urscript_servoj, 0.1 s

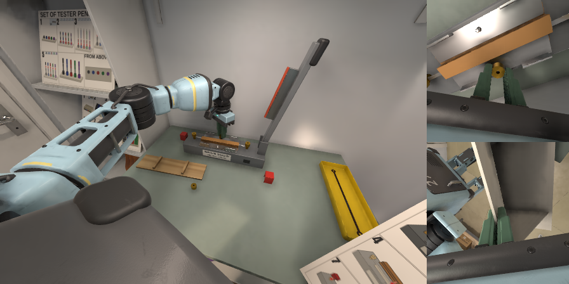R joints 154 65 -110 107 -40 107 -8, 353 -312 281, -41 28 -87, 72 -49 -50, 3. L joints 118 39 -97 62 95 -86 4, 633 346 90, 1 -1 -100, 31 95 -1, 19. Torso joints 425. Base. Head 37 39. Camera 173 51 485, 62 46 -63, 60 -80 0
servoj([2.6913, 1.1398, -1.9274, 1.8647, -0.6986, 1.8654, -0.1405]) # right
rq_move(249) # right
servoj([2.0600, 0.6823, -1.6874, 1.0787, 1.6560, -1.5059, 0.0777]) # left
rq_move(210) # left
set_torso([0.425])
set_base([0.000, 0.000, 0.0000])
set_head([0.6410, 0.6810])

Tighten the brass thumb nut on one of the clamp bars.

servoj([2.6913, 1.1383, -1.9271, 1.8629, -0.6935, 1.8672, -0.1389]) # right
rq_move(254) # right
servoj([2.0701, 0.6893, -1.7067, 1.0960, 1.6557, -1.4963, -0.3929]) # left
rq_move(255) # left
set_base([0.000, 0.000, 0.0001])
set_head([0.6396, 0.6803])
